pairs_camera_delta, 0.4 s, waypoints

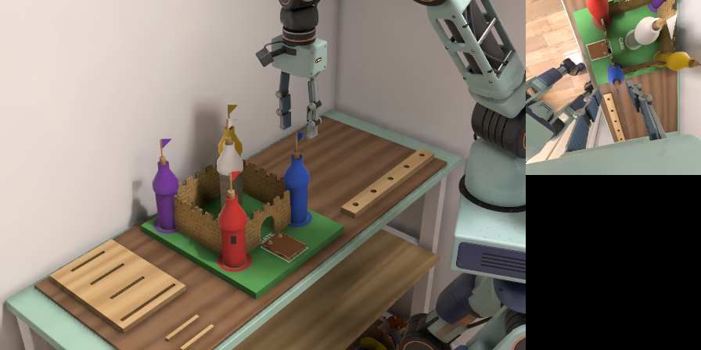R 73 -106 1497, 2 85 53, -75 -34 57, 56. Base. Camera 986, -2 -84 -54

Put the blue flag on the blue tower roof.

position x=+40 y=+35 z=-66 rotation rx=-0.1 ry=+0.5 rz=+0.0 grip=+4 | base forward=+0 left=+0 turn_left=+0.0
